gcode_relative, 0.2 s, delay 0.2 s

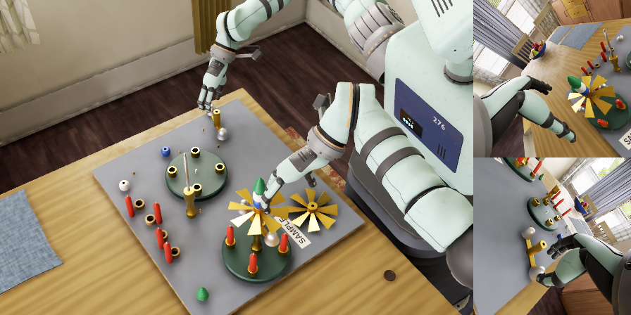R 380 -455 62, 10 -2 -99, 87 48 8, 41, tips 12 12 104, 20 66 105, 5 66 105. L 466 15 273, 0 0 -100, -100 0 0, 81, tips 13 10 103, 18 -89 104, 3 -90 105. Camera 827 469 1049, -32 -56 -76, -87 49 0

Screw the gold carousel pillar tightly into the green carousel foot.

T1 G91 G1 X32.9 Y28.5 Z5.9 A3.9 B3.0 C3.5 S40.5
T2 G91 G1 X1.2 Y-0.1 Z-0.5
